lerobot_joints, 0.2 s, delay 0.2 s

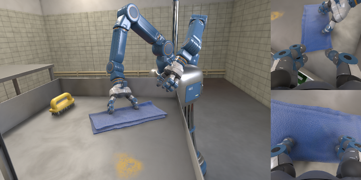R joints 94 27 15 112 83 27 -61, 217 -632 952, 61 -22 -76, -23 -97 9, 101, tips 0 -63 116, 15 61 118, -14 62 117. L joints -57 75 -2 61 37 37 15, 312 -458 1052, -17 -65 -74, -97 25 -1, 42, tips 0 33 116, 15 -32 117, -15 -32 117. Torso joints 253. Camera 812 -989 1275, -77 56 -32, 60 80 -4
{"right_j1.pos": 94.2, "right_j2.pos": 27.3, "right_j3.pos": 14.5, "right_j4.pos": 111.6, "right_j5.pos": 83.0, "right_j6.pos": 27.5, "right_j7.pos": -61.3, "right_grip.pos": 88, "right_thumb_x.pos": 0.0, "right_thumb_y.pos": -62.7, "right_thumb_z.pos": 116.0, "right_index_x.pos": 15.1, "right_index_y.pos": 60.8, "right_index_z.pos": 117.6, "right_middle_x.pos": -14.4, "right_middle_y.pos": 61.5, "right_middle_z.pos": 117.5, "left_j1.pos": -57.0, "left_j2.pos": 74.7, "left_j3.pos": -1.8, "left_j4.pos": 61.3, "left_j5.pos": 36.6, "left_j6.pos": 37.3, "left_j7.pos": 15.4, "left_grip.pos": 37, "left_thumb_x.pos": 0.0, "left_thumb_y.pos": 33.1, "left_thumb_z.pos": 116.1, "left_index_x.pos": 15.4, "left_index_y.pos": -31.7, "left_index_z.pos": 117.3, "left_middle_x.pos": -15.2, "left_middle_y.pos": -31.6, "left_middle_z.pos": 117.3, "t1.pos": 252.7}

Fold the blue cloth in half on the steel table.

{"right_j1.pos": 95.0, "right_j2.pos": 23.3, "right_j3.pos": 14.1, "right_j4.pos": 114.8, "right_j5.pos": 82.2, "right_j6.pos": 28.6, "right_j7.pos": -60.5, "right_grip.pos": 88, "right_thumb_x.pos": 0.0, "right_thumb_y.pos": -62.2, "right_thumb_z.pos": 116.0, "right_index_x.pos": 15.1, "right_index_y.pos": 61.2, "right_index_z.pos": 117.5, "right_middle_x.pos": -16.4, "right_middle_y.pos": 60.5, "right_middle_z.pos": 117.5, "left_j1.pos": -58.5, "left_j2.pos": 79.3, "left_j3.pos": -2.7, "left_j4.pos": 56.9, "left_j5.pos": 39.5, "left_j6.pos": 31.9, "left_j7.pos": 21.9, "left_grip.pos": 37, "left_thumb_x.pos": 0.0, "left_thumb_y.pos": 33.5, "left_thumb_z.pos": 116.1, "left_index_x.pos": 15.7, "left_index_y.pos": -31.3, "left_index_z.pos": 117.4, "left_middle_x.pos": -15.6, "left_middle_y.pos": -31.9, "left_middle_z.pos": 117.7, "t1.pos": 252.6}
